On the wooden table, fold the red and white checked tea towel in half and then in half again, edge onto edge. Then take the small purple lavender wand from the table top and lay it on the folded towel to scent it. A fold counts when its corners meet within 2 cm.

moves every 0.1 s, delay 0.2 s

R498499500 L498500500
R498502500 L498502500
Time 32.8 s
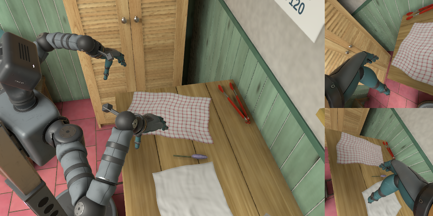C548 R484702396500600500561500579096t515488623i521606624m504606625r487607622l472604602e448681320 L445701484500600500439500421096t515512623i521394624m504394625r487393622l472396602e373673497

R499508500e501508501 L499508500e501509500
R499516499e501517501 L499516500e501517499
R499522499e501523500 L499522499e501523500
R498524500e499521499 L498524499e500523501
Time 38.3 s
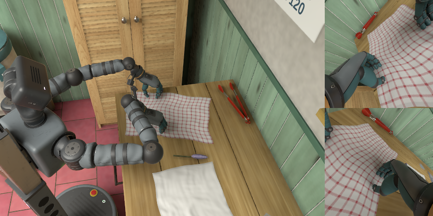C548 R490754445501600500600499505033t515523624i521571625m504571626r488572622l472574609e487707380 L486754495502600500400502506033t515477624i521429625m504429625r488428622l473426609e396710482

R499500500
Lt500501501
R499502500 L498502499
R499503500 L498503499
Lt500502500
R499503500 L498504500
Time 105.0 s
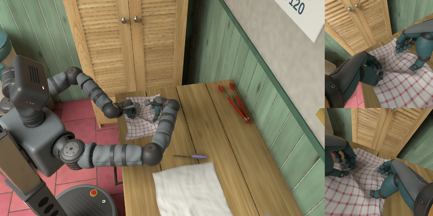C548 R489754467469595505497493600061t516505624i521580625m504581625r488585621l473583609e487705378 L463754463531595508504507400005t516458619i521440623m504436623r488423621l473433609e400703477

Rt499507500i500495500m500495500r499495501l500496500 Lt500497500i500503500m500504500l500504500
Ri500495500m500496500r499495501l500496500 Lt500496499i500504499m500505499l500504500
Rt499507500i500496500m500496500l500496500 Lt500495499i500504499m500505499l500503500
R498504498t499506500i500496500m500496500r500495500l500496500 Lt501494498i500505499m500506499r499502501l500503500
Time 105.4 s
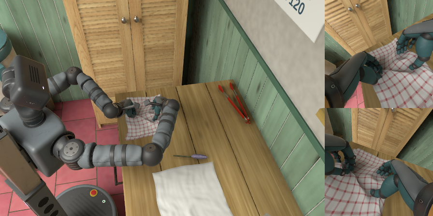C548 R489754467469595506497493600050t516510624i521574625m504576625r488582622l473578609e487706378 L463754463532595508504507400001t516456620i521443623m504438624r488424621l472438609e400703477

Rt499506500i500496500m500496500l500496500
Rt499506500i500496500m500496500r500495500l500496500 Lt501493498l500502500
Ri500496500m500496500r500495500l500496500 Lt501492497i499505498m500506498
Rt499505500i500496500m500496500l500496500 Li499506498r500502500l500502500
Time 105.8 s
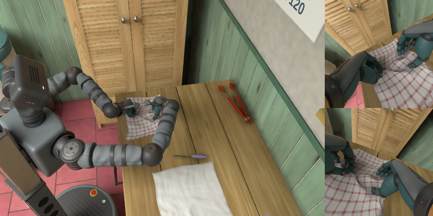C548 R489754467469595506497492600040t516515624i521569625m504571625r488580622l473573609e487706377 L463753463532594509504508400000t516456620i521443623m504439625r488425621l472440609e400703477

Rt499505500i500496500m500496500r500495500l500495500 Lt501492497
Rt499505500i500496500m500496500r499495500l500495500 Lm500506498
Rt499505500i500496500m500496500l500495500
Rt500505500i500496500m500496500r499495500l500495500 Lt501491497
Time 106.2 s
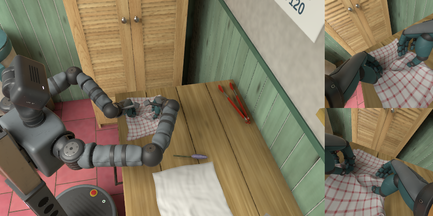C548 R489754467469595507497492600030t515520624i521564625m504566625r488577621l473567609e487706377 L463753463532594508504507400000t516456621i520443624m504439625r488426621l472442609e400703477

Rt500506500i500495500m500496500l500495500 Li500507498m500506498
Rt500506500i500495500m500496500r500495500l500495500
Rt500506500i500495500m500495500r500495500l500495500 Lt501491496m500507498l500501500
Rt500506500i500495500l500494500 Lt501490496i500507498l500502500
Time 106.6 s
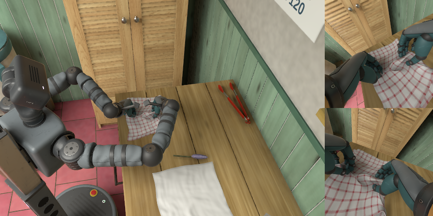C548 R488754467469595507497492600020t515526625i521558625m505562625r488574621l472561609e487706377 L463753463532594508504507400000t516456621i520444624m504439625r488426621l472442609e400703477

Rt500506500i500495500m499495500r500495500l500494500
Rt499506500i500494500m499495500l500494500 Lm500507498
Rt499507499i500494499m500495500r500496500l500494500 Lt501489495i500507497r499502500
Rt499508499i500493498m500501500r500496500l500495500 Lm501508497
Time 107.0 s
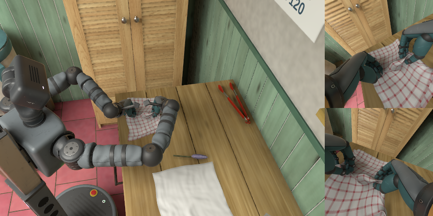C548 R488753467469595507497492600011t516530625i521554626m504558625r488570621l472554610e487706377 L463753463532594508504507400000t516456621i521445624m504440625r488426621l472444609e400703477

Rm500501500r500496500
Rt501511497i499495498m500497499r500491500
Rt501518494i498490496m500494498r500490500
Rt502525490i498487494m500492497r500497499
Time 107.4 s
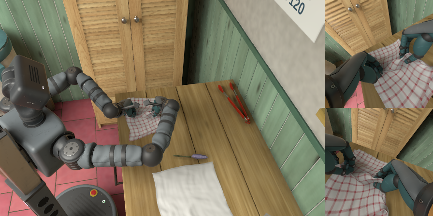C548 R488753467469595507497492600007t515532625i522551626m504558625r488566622l472549610e487706377 L463753463532594508504507400000t515456621i521445624m504440625r488427621l472444609e400703477

Rt502524491r500496499
Ri499487495
Rr500498500
Rr500498499
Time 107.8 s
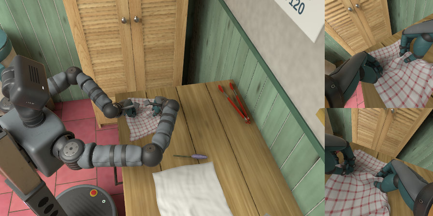C548 R488753467469595507497492600003t515534625i520550625m504554624r488564621l472549610e487706377 L463753463532594508504507400000t515456621i521445624m504440625r488427621l472444609e400703477

Rt502524491i500487494m501495498
hold
Rt502524491r500499500 L499503499t501491497i499504499m500506498l500499500
L499499499t500506501i500493501m499495500r500496501l499490502
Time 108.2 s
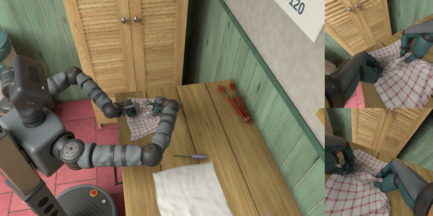C548 R488753467469595506497492600002t516534625i523550625m504553624r488563621l472549610e487706377 L463753463532594508504507400000t515456621i521445624m505440625r488427621l472444609e400703477

L499495499t500526503i500479502m499483500r500490501l499480502
L498491500t500536503i500474502m500479500r500487501l501477501
L498489500i500477501r500491500l501482499
L499491500m500489500l501487498
